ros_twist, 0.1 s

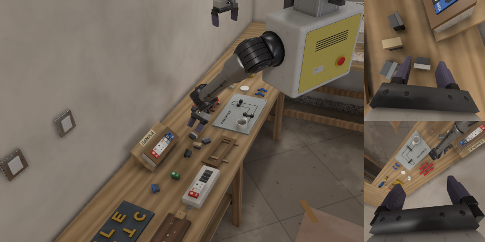R 444 68 630, 0 0 -100, 0 100 0, 94. L 476 260 65, -10 69 -72, 99 15 0, 56. Base. Camera -789 943 1208, 72 -35 -60, -49 -86 -9

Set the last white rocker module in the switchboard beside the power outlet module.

right_twist: {linear: {x: 0.000, y: 0.000, z: 0.000}, angular: {x: 0.00, y: 0.00, z: 0.00}}
right_gripper: {position: 0.094}
left_twist: {linear: {x: -0.011, y: -0.006, z: -0.119}, angular: {x: 0.00, y: 0.00, z: 0.00}}
left_gripper: {position: 0.056}
cmd_vel: {linear: {x: 0.000, y: 0.000}, angular: {z: 0.00}}
